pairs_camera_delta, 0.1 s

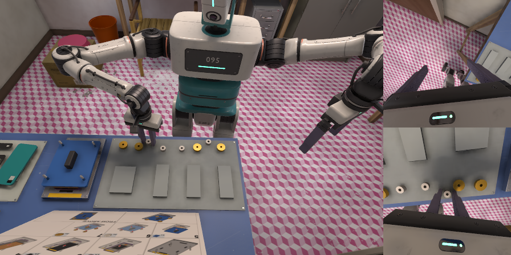R -179 58 861, -3 60 80, -97 -22 13, 32. L 400 37 645, -3 60 80, -87 38 -32, 128. Base. Camera 743, 3 -60 -80

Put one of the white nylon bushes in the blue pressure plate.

R: position x=+0 y=+0 z=+0 rotation rx=+0.0 ry=+0.0 rz=+0.0 grip=-14 | L: position x=+0 y=+0 z=+0 | base forward=+0 left=+0 turn_left=+0.0
